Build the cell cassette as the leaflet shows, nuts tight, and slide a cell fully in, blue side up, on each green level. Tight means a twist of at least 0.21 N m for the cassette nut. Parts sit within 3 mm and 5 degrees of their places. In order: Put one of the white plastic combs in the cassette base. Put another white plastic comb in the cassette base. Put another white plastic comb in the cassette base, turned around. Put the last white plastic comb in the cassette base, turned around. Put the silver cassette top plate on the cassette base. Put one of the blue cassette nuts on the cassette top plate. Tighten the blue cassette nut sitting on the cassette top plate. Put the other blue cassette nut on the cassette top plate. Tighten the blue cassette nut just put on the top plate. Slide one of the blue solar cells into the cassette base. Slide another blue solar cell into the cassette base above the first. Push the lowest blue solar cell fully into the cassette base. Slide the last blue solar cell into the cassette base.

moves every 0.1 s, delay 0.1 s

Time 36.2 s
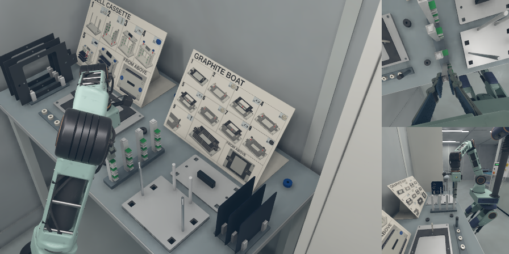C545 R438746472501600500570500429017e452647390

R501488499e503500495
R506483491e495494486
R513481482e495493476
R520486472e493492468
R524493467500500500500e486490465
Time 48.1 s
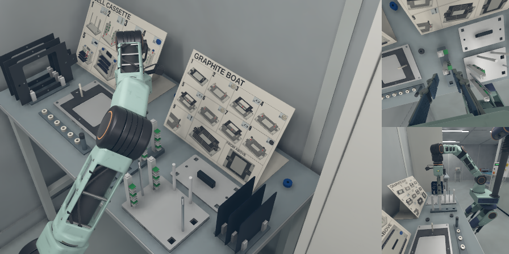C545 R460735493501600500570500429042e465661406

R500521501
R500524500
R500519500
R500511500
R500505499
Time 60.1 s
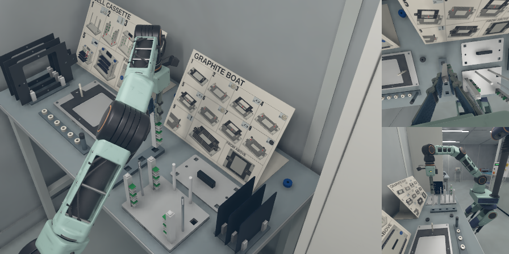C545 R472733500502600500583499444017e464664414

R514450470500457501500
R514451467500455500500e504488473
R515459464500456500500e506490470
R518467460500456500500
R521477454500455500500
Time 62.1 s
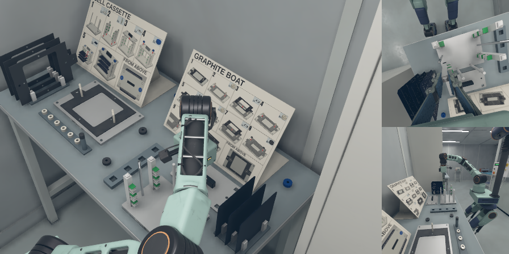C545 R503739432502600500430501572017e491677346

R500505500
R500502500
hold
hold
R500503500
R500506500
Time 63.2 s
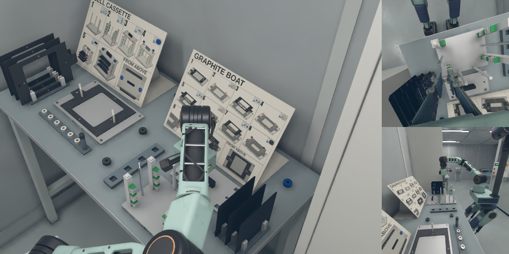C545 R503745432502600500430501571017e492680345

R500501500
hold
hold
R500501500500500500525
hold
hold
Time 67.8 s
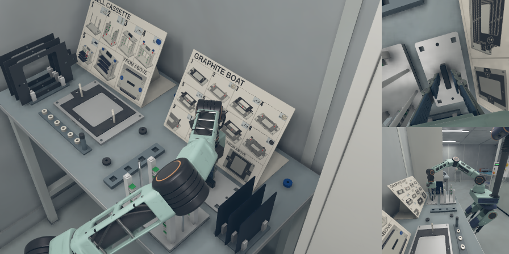C545 R513774471502600500571498571029e494681389

hold
hold
hold
hold
R500494499e501500497
R500485499
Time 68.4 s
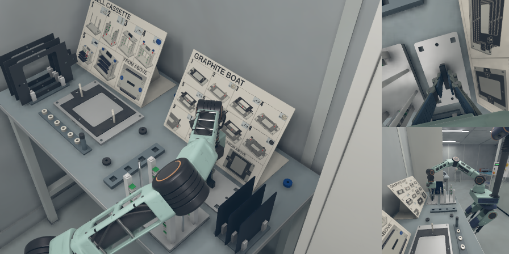C545 R513774471502600500571498571016e494681389

R500469501
R499455501
R498444499
R496440496e487481492
R493438493
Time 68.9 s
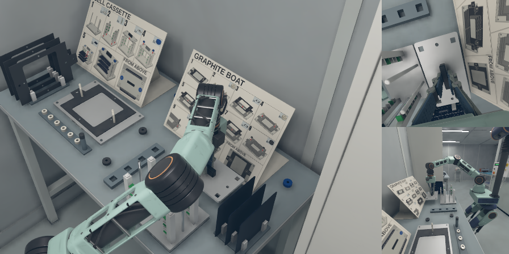C545 R513757470502600500571499571016e490675386

R490438490
R480444482
R470455473500500500500
R461473464e472472461
R457489460e470476457
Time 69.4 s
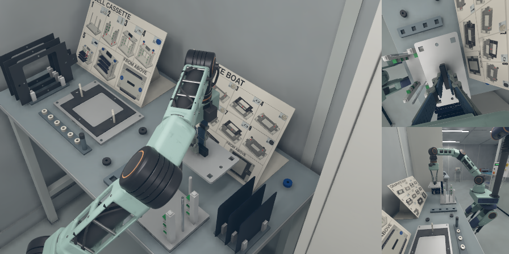C545 R504727462502600501571498571016e479661377

R458497460e469479460
R462498465
R470499473500500501500
R477500479
R486502487
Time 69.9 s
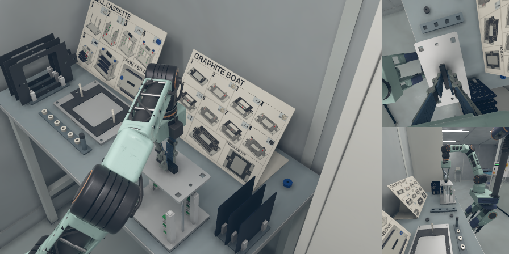C545 R483725443503600501570497571016e463650357

R494504495
R498504499
hold
hold
hold
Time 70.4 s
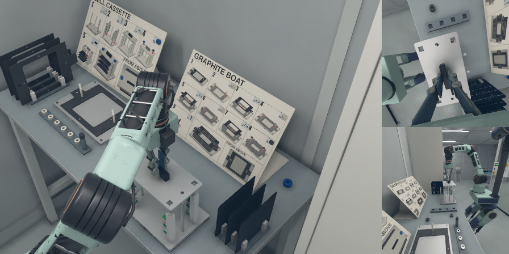C545 R479727440502600500571498571016e461650353

R501501500
R500504500
R500507500
R500509500499500500500
R500511500
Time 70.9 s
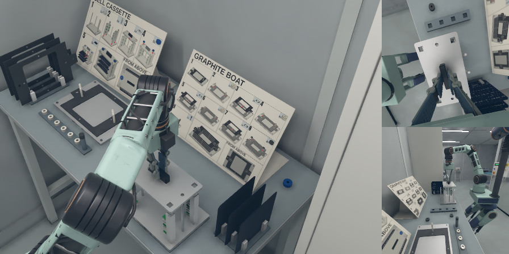C545 R479730440502600500570499571016e462650354

R500511500
R499510499
R499508499
R500506500
R500504500
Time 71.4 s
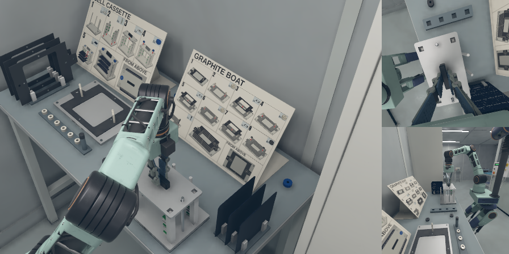C545 R479736440502600500571499571016e463651355

R500502500
hold
hold
R500501500500500500526
hold
hold
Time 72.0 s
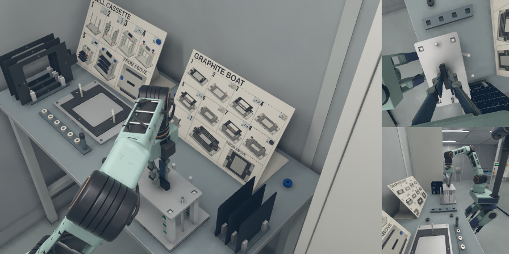C545 R479737440502600500571499571017e463651355

hold
hold
hold
R500496499
R500490499
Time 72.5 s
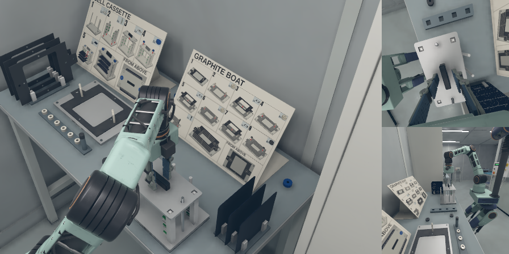C545 R479738440502600500570499571042e463651355

R505482501501502500500
R514475502501504501500
R531478504502508501500
R550490506503512500500
R561499508503515500500
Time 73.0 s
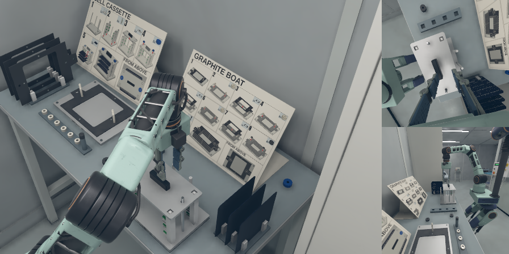C545 R489727441501600502577498564042e463651355

R565501509504517500500e526515512
R565502509505517500500e528518511
R565502508505517499500e528519513
R564501508504516499500e527520515
R564501508504516499500e526522518
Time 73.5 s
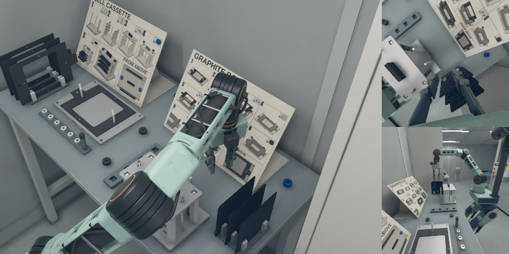C545 R523727445501600510593495537042e477659362

R565503509504517499500e526525522
R565505511505518498500e525528526
R561514514505519499500e524531528
R556527518505519500500e522535531
R545539521505518500500e520535526
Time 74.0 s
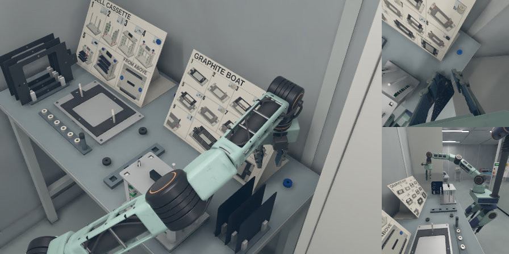C545 R557731451504598517600495505042e492675376

R535547523505518500500
R527549523505516500500
R522547523505514500500
R517539519504512500500
R513531514504510500500
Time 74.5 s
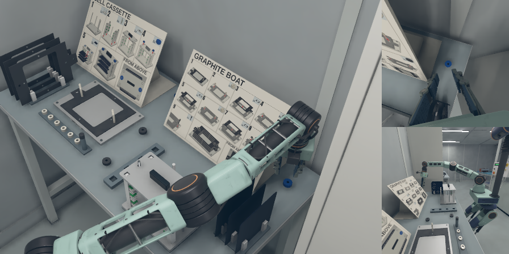C545 R574755462507597524597498476042e501693389

R509523511503506500500
R506514506501503500500
R502508503
R501503501501501499500
hold
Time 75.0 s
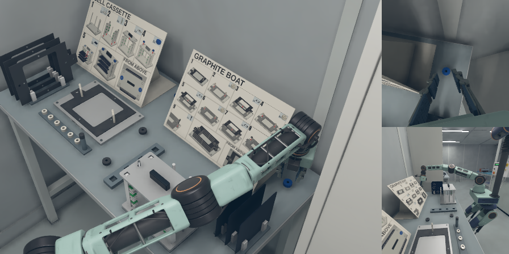C545 R577765466509596526595500467042e503701394

hold
hold
R501507501
R502514502
R503521504
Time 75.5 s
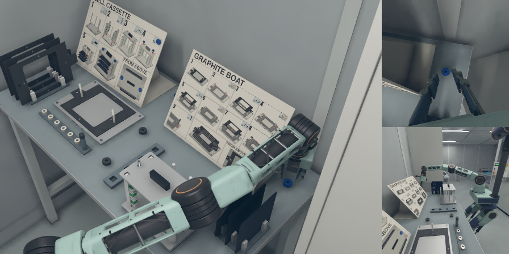C545 R578766466510596526594500467042e503701393

R503523505
R502518505
R501510503
R500504501
R500502500
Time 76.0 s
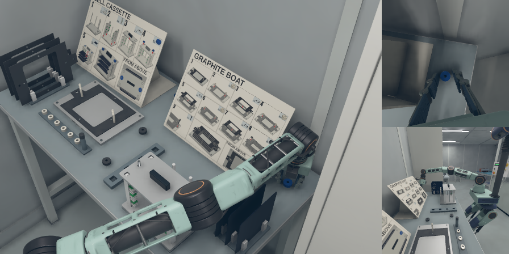C545 R579775468509596526594500467042e504706395

hold
hold
R500500500499500500460
R500500500499500500460
R500500501500500500461
hold
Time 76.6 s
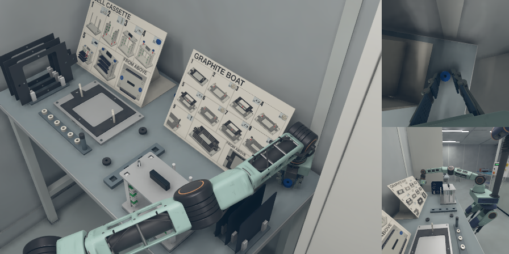C545 R579776468510596526594499467030e504707396

hold
hold
hold
hold
R500493500
R499484499500499500500
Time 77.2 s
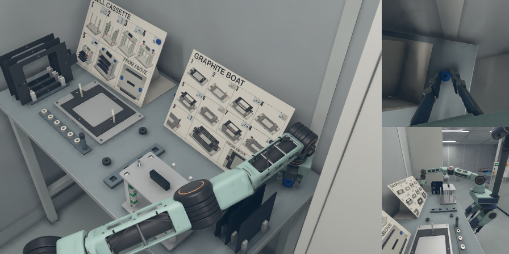C545 R579776468510596526594500467029e504707396

R493470496500491500500
R485459492500482500500e499484489
R476451487500472501500
R469448484500464501500
R466447483500461501500
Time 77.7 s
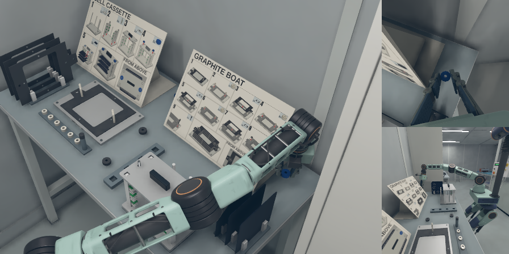C545 R573758465503596527600499492029e503699391

R463448481500460501500
R458455479500458502500
R452461475500456502500
R448474472500456502500e493481470
R444485469500457501500e494481462
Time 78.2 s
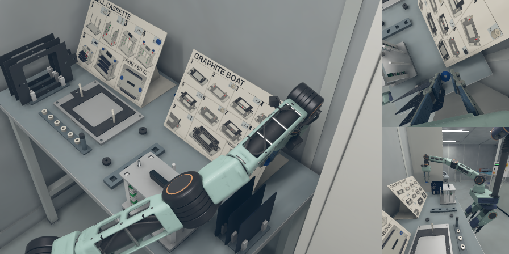C545 R551732454484596522577499563029e498686383

R441493467500458502500
R440497467500459502500
R442500468500460502500
R443500469500461502500e490491469
R449500472499465502500e492495474
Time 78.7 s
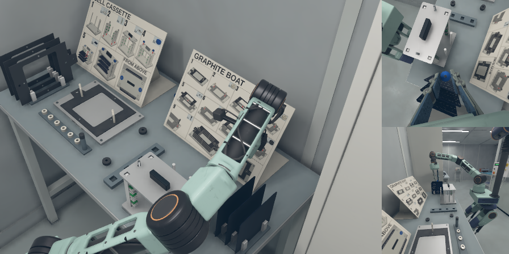C545 R520729437474596504511499599029e493675362

R456500475499469501500e493496479
R464500480500475501500
R472501484500481502500e492494488
R483504491500489502500e492492495
R492506497499495501500e494494499
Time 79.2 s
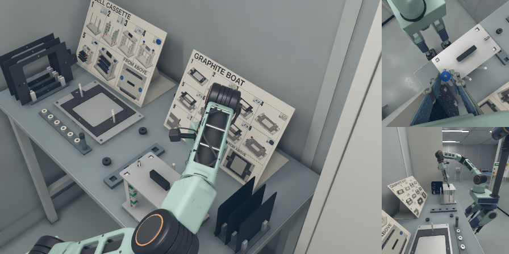C545 R498729425476596489459500591029e488672351

R498505499e497497500
hold
hold
R500500500
hold
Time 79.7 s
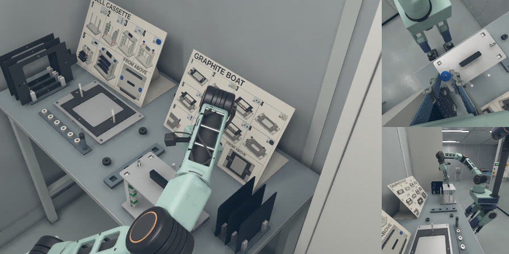C545 R496731424476596487455501589029e486670350

hold
R499502500
R498505500
R499509499
R500511499
R500511500
R500508500
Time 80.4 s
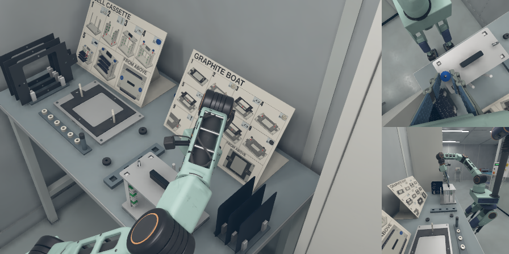C545 R496734424476596487455501589029e487671350

R500504500
hold
hold
R500502500501500500511
hold
hold
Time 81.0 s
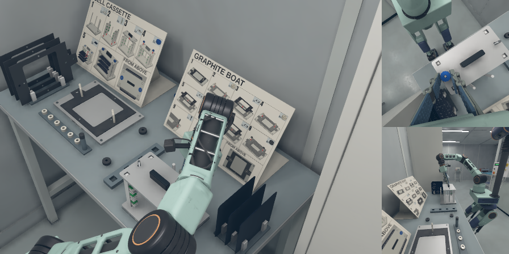C545 R496736424476596487455500589029e487671350

hold
R499500500501498499500
R500500500502495497500
R500499500504492493500
R499499499507487490500
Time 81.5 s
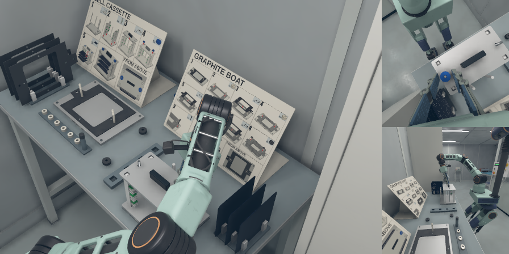C545 R496736424478597488452500588040e487671349

R499499499509485489500
R500500499508487489500
R500500500506490492500
R499500500504494496500
R500500500502497498500
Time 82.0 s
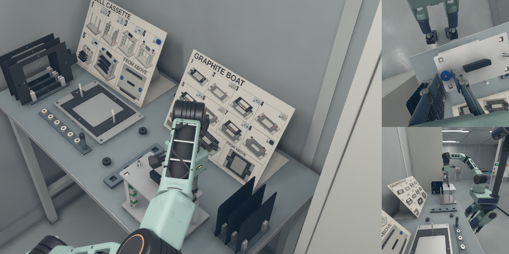C545 R495736424498600498433500574040e482670339

hold
R500500500500500500460
R500500499500500500500
hold
R500500500
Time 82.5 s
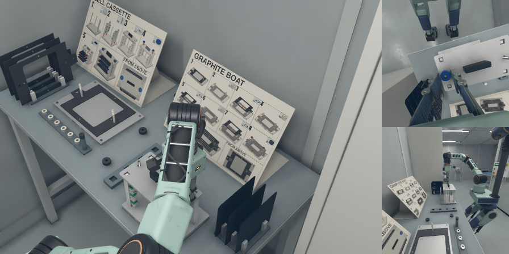C545 R495736424500600500431500572029e481670338

hold
hold
hold
hold
R501500500500524500500
R501500500500549500500
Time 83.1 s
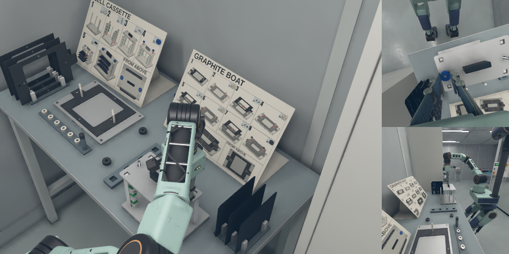C545 R495736424500600500431500572027e481670338

R501500500499559500500
R501499500499559500500
R501499500499560500500
R501499500499559500500
R501499500499559500500
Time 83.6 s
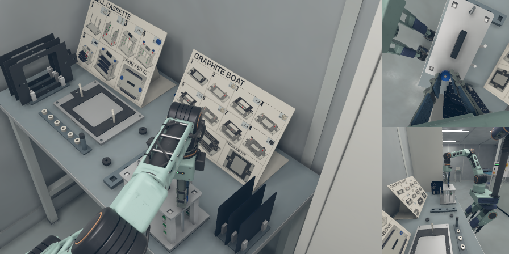C545 R495736424500600501525499597027e465656342

R501498500498558500500
R502498501498559500500
R502498501498559500500
R502498501499559500500
R502498501499559500500
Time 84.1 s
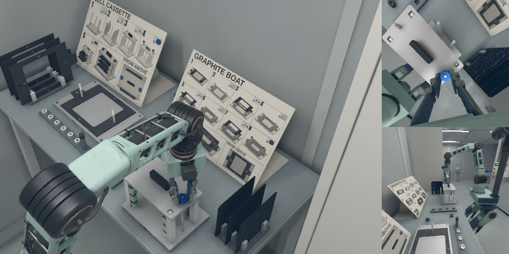C545 R495737424500600501598500520027e445644355

R502498501499558500500
R503498501499558500500
R503498501499558500500
R503498501500560500500
R502498501500559500500
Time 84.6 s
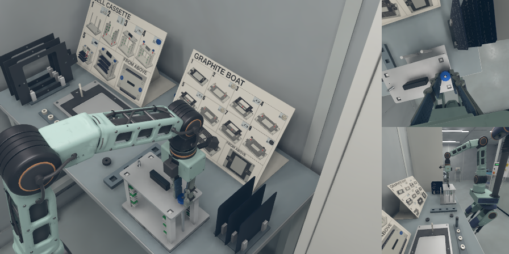C545 R495737424500600500562500422027e431640371

R502498501500559500500
R502498501500559501500
R502498501500558501500
R502498501500558501500
R502498501499559500500
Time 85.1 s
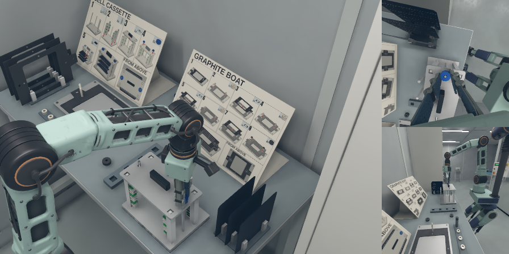C545 R495737424500600500457500410027e429639372

R502498501499559500500
R502498501499558501500
R502498500500558501500
R502498500500559501500
R502498500499560501500
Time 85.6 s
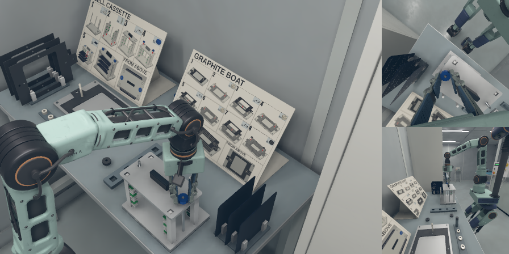C545 R495737424500600500400500497027e429639373

R502498501500556501500
R502498500500537500500
R502498500500518500500
R502499500500507500500
hold
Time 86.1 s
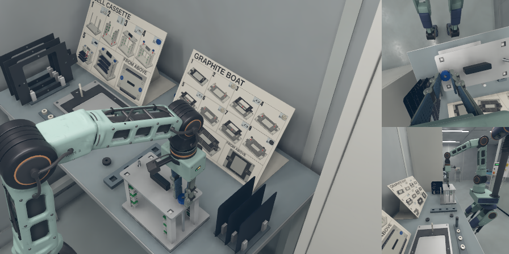C545 R495737424500600500429500570027e429639373

hold
hold
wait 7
R502499500500499500512
hold
hold
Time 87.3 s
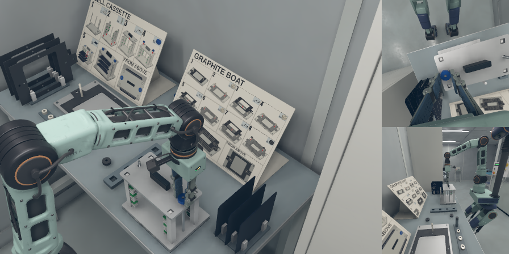C545 R496736424501600500430500572033e429639373

R499500500
R499500500500492500500
R499500500500471500500
R500500500500452500500
R500500500501444499500
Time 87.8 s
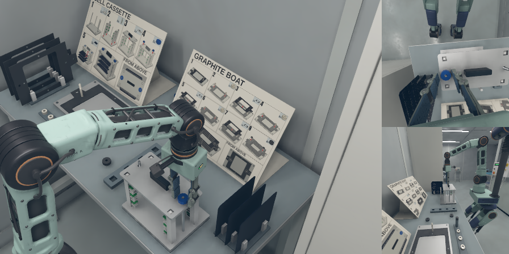C545 R495736424500600500413500549039e429639373

R500500500501442499500
R499500500500442499500
R500500500500443500500
R500500500500443500500
R500500500500443500500
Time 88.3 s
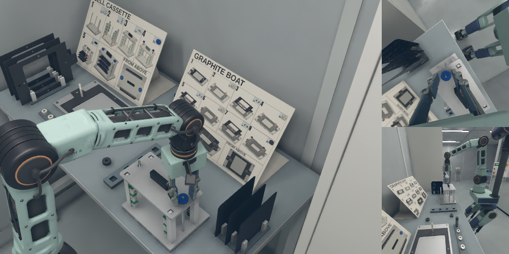C545 R495736424500600500416500446039e429639373

R500500500500443499500
R500500499501442499500
R499500500501442500500
R500500500500442500500
R501500500500443499500
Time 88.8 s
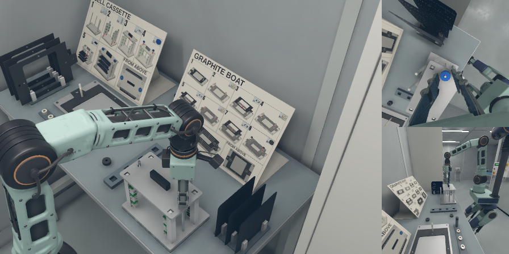C545 R495736424500600500508500400039e429639373

R500500500500442499500
R499500500500442500500
R500500500500442500500
R500500499501443499500
R499500500501443499500
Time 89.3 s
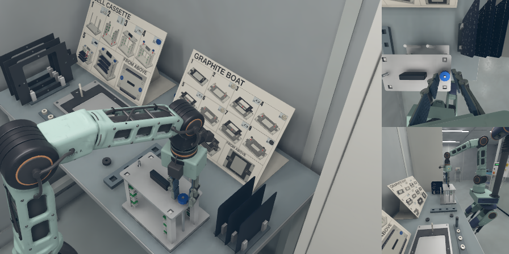C545 R495736424501600500592499461039e429640373

R499500500500442499500
R501500500500443499500
R500500500500443500500
R500500500500443500500
R500500500500442499500
